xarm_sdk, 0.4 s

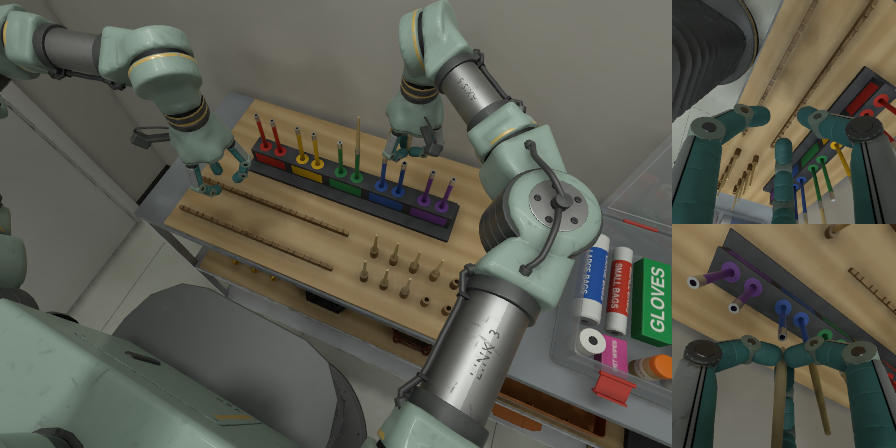R 607 -69 1007, -1 0 -100, -14 99 0, 4, tips 0 -11 132, 7 4 131, -9 5 131. L 397 202 1030, 0 0 -100, 46 89 0, 30, tips 0 23 146, 20 -12 147, -20 -12 147. Base. Camera 161 -168 1565, 40 24 -89, 45 -89 -4
right.set_servo_cartesian([606.8, -68.9, 1006.8, 179.9, -0.4, -172.1])
right.set_gripper_position(22)
right.move_thumb(0.0, -10.9, 131.5)
right.move_index(7.2, 4.5, 131.3)
right.move_middle(-8.7, 5.4, 131.2)
left.set_servo_cartesian([397.4, 201.8, 1030.4, -179.8, 0.1, 152.5])
left.set_gripper_position(179)
left.move_thumb(0.0, 22.7, 146.4)
left.move_index(19.9, -11.7, 146.7)
left.move_middle(-19.9, -11.9, 146.6)
base.move(0.0, 0.0, 0.0)

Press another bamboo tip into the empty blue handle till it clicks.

right.set_servo_cartesian([608.1, -67.2, 1000.1, 179.9, 0.0, -172.5])
right.set_gripper_position(0)
right.move_thumb(0.0, -6.0, 128.6)
right.move_index(3.4, 2.3, 128.0)
right.move_middle(-3.6, 0.2, 127.1)
left.set_servo_cartesian([397.0, 200.6, 1030.9, -179.9, 0.1, 152.5])
left.set_gripper_position(180)
left.move_index(19.8, -11.6, 146.8)
left.move_middle(-19.5, -11.3, 146.7)
base.move(0.1, -0.1, 0.0)
